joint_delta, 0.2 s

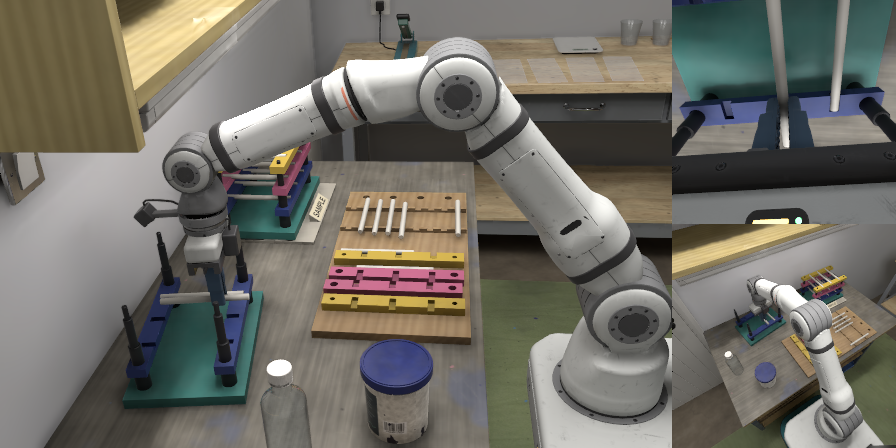R joints -2 31 81 0 69 -7, 656 17 102, -1 -1 -100, 15 -99 1, 8. Torso joints 276. Base. Camera 307 855 706, 16 -86 -49, -99 -15 -6

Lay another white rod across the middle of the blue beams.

R495525469504503510493 B500500500
